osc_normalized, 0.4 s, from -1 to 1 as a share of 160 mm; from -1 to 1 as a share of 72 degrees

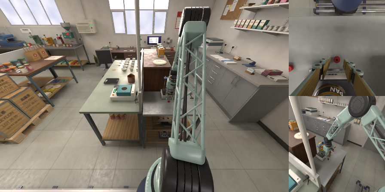R 518 -636 68, 0 0 -100, 75 66 0, 51. Base. Camera 45 154 805, 59 -50 -63, -65 -76 0

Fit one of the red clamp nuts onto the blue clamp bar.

[-0.003, 0.002, -0.023, 0.000, 0.000, 0.000, 0.42, 0.000, 0.000, 0.000]
